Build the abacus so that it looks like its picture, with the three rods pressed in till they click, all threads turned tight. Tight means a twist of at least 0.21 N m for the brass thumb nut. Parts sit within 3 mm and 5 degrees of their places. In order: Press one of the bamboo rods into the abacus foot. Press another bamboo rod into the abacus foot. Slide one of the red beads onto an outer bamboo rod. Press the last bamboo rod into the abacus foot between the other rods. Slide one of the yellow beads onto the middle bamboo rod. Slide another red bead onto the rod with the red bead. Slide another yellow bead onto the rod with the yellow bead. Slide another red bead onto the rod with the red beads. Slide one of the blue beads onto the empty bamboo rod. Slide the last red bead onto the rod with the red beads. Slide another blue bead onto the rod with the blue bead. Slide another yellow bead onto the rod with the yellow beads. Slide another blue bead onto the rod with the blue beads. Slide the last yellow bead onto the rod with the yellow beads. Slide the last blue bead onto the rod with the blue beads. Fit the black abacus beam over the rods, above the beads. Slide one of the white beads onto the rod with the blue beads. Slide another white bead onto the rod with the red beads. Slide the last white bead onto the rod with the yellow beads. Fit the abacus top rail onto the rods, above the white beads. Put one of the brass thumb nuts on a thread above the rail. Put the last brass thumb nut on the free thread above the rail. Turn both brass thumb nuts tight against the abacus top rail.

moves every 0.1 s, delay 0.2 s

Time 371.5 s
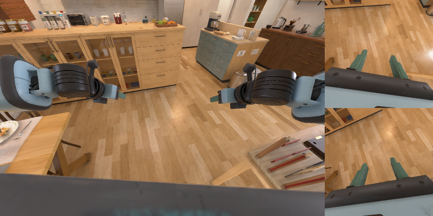C544 R566577345494574567600500509059e635534272 L451577350512574566598500481060e374532289 E503545

B574523452
B574523452
B573522453
B573522453
B573522453
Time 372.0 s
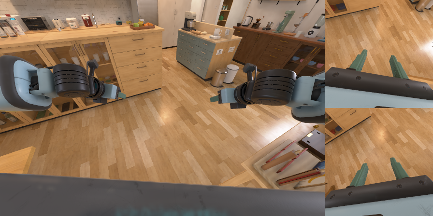C544 R566577345494574567600500509059e636534270 L451577350513574566598500481060e374531282 E503545

B572521454
B571521454
B570521455
B569521455
B567520457
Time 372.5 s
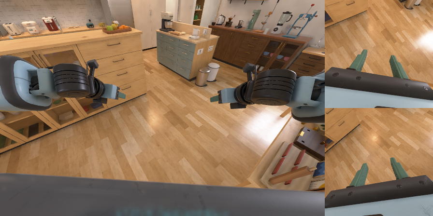C544 R566577345494574567600500509059e636534270 L451577350513574566598500481060e374532282 E503545

B565520458
B564520459
B563520459
B560519461
B558518463
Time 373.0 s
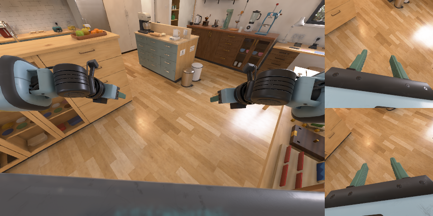C544 R566577345494574567600500509059e635534270 L451577350512574566598500481060e374532282 E503545

B556517464
B554516465
B551516467
B549516468
B545515470
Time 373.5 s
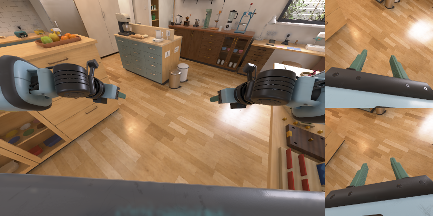C544 R566577345494574567600500509059e636534270 L451577350512574566598500481060e374532282 E503545

B542514472
B540512475
B537512476
B534511478
B531510480
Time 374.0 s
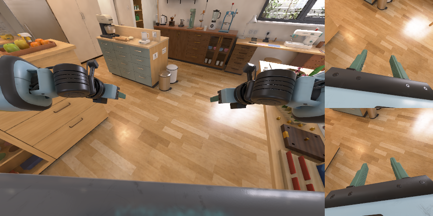C544 R566577345494574567600500509059e636534270 L451577350512574566598500481060e374532282 E503545

B528509482
B524508484
B521507486
B517506489
B514505491
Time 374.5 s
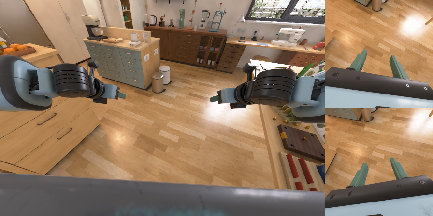C544 R566577345494574567600500509059e635534270 L451577350512574566598500481060e374531282 E503545

B511504493
B507502495
B504501497
hold
B504501499
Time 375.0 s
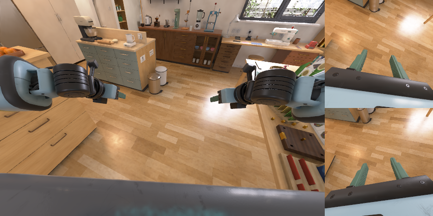C544 R566577345494574567600500509059e636534270 L451577350513574566598500481060e374531282 E503545

B508502498
B512502497
B516503495
B520503494
B524504493
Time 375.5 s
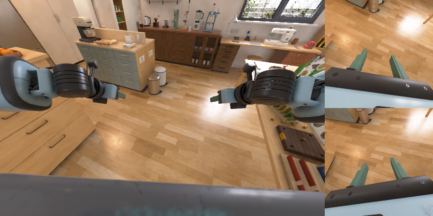C544 R566577345494574567600500509059e635534271 L451576350513574566598500481060e374532283 E503545

B528505492
B532506490
B536506489
B539506489
B542507488
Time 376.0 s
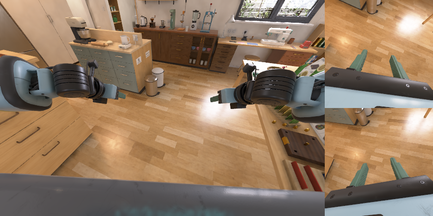C544 R566577345494574567600500509059e635534271 L451576351512574566598500481060e374532283 E503545

B546508487
B549508485
B553509484
B555509484
B558509483
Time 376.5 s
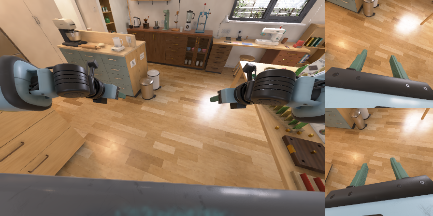C544 R565577345494574567600500509059e635534273 L451576351512574566598500481060e374532286 E503545

B560510482
B563510481
B565510481
B568511480
B568511480
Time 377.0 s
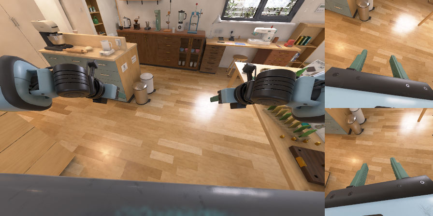C544 R566577345494574567600500509059e635534270 L451577350512574566598500481060e374532282 E503545

B570511479
B572512479
B574512479
B575512478
B575512478
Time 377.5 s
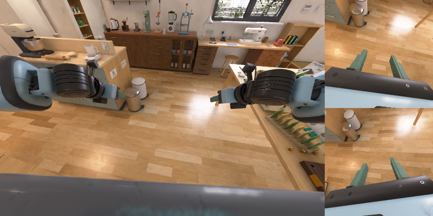C544 R566577345494574567600500509059e635534271 L451576351512574566598500481060e374532283 E503545

B575512478
B575512478
B576512477
B576512477
B575512478
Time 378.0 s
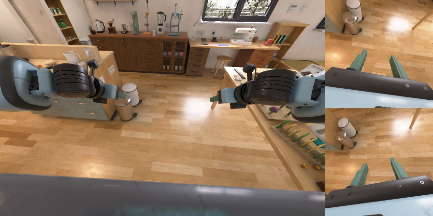C544 R566577345494574567600500509059e635534271 L451576351512574566598500481060e374532282 E503545

B574512478
B573511479
B573511479
B572511479
B570511479
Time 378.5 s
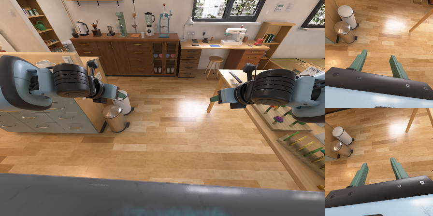C544 R566577345494574567600500509059e636534270 L451577350512574566598500481060e374532282 E503545

B568511480
B566511480
B564511481
B562510482
B559510483
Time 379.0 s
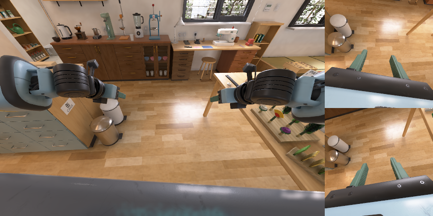C544 R566577345494574567600500509059e635534270 L451577350512574566598500481060e374532282 E503545

B557509483
B554509484
B551508485
B548508486
B545507487
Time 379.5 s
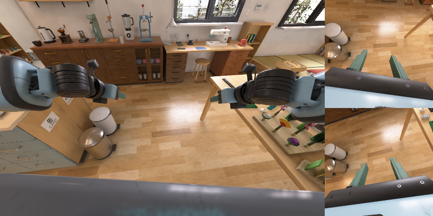C544 R566577345494574567600500509059e635534270 L451577350512574566598500481060e374532282 E503545

B541507488
B537506489
B533506490
B530505491
B526505492
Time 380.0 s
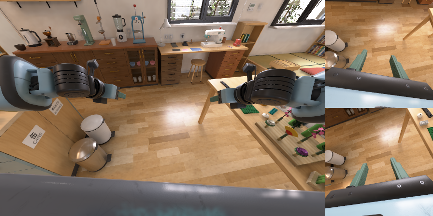C544 R566577345494574567600500509059e635534270 L451577350512574566598500481060e374531282 E503545

B522504493
B518503495
B514502496
B510502497
B506501498
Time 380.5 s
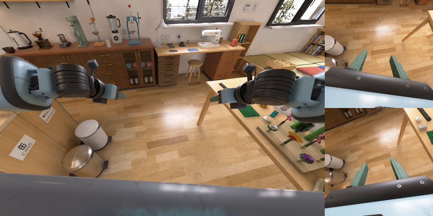C544 R566577345494574567600500509059e635534270 L451577350512574566598500481060e374531282 E503545

B503501499
B504502497
B508503494
B513506489
B519508485
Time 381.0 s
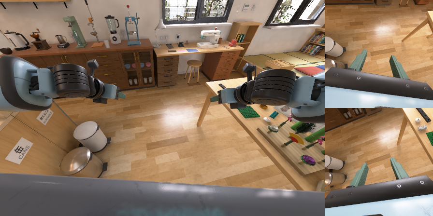C544 R565577345494574567600500509059e635534271 L451576351512574566598500481060e374532283 E503545

B525510481
B530512477
B534515473
B538516469
B543518466
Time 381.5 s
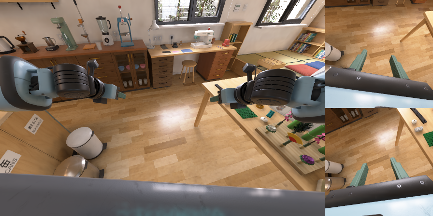C544 R566577345494574567600500509059e635534271 L451576351512574566598500481060e374532286 E503545

B547519463
B550520460
B554522457
B557523455
B561524452
